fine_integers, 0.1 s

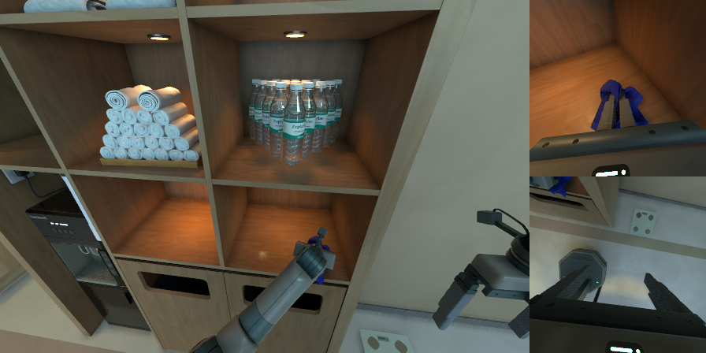R 383 -385 1074, 0 0 -100, 0 -100 0, 128. L 720 -145 876, 76 -24 -61, -31 -95 -1, 8. Base. Head 6 29. Camera 144 7 1508, 87 9 -48, 10 -99 0
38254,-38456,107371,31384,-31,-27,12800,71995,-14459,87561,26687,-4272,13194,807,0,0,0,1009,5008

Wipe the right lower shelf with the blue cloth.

38279,-38474,107354,31386,-31,-27,12800,69538,-16012,86845,26478,-4798,12884,405,-5,11,-1,1003,5005
